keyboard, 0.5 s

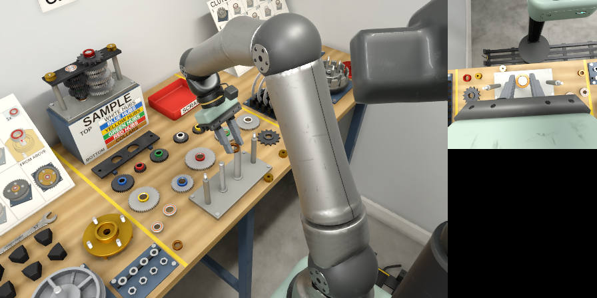R 3 648 680, 38 86 -33, -66 0 -75, 30. Base. Camera 816, -2 70 72, 100 3 0

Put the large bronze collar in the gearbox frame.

> d9 f1 w27 x11
